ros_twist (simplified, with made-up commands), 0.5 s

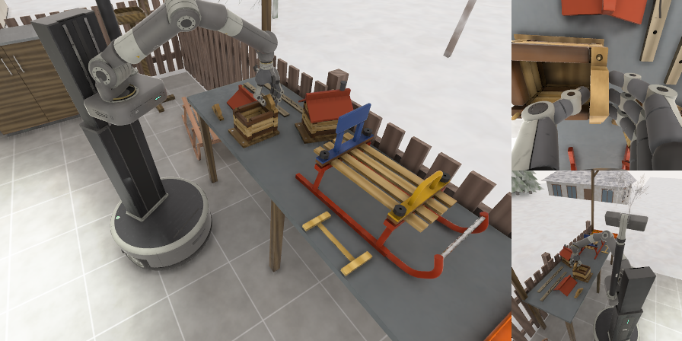R 519 453 160, 3 4 -100, 51 86 5, 24, tips 0 -23 174, 30 25 177, 0 25 177, -30 25 177. Base. Camera 1053 -654 867, -35 63 -69, 88 47 -2

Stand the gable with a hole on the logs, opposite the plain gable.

twist: {linear: {x: 0.000, y: 0.000, z: 0.001}, angular: {x: 0.00, y: 0.00, z: 0.00}}
gripper: {position: 0.037}
thumb: {thumb_x: 0.000, thumb_y: -0.019, thumb_z: 0.002}
index: {index_x: 0.000, index_y: 0.011, index_z: 0.002}
middle: {middle_x: 0.000, middle_y: 0.011, middle_z: 0.002}
ring: {ring_x: 0.000, ring_y: 0.011, ring_z: 0.000}
cmd_vel: {linear: {x: 0.000, y: 0.000}, angular: {z: 0.000}}
